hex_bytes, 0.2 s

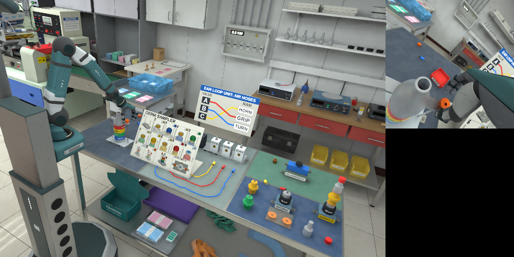R -346 752 1481, 0 100 0, 69 0 73, 47, tips 17 13 125, 24 75 126, 6 75 125. Base. Camera 1786, 4 47 88, 100 -9 0

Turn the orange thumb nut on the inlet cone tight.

8178028028057FF7EBAD27FB8277F6800800800800800800800800800
